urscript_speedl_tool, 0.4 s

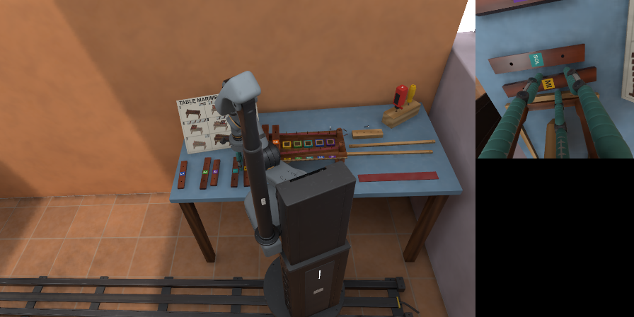R -156 1299 1165, -1 100 1, -50 -1 86, 54. Base. Camera 1329, -11 73 68, 99 15 0

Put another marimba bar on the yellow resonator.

speedl(in_tool([-0.001, 0.000, 0.031, 0.00, 0.00, 0.00]), a=5)
rq_move(148)
set_base([0.000, 0.000, 0.000])
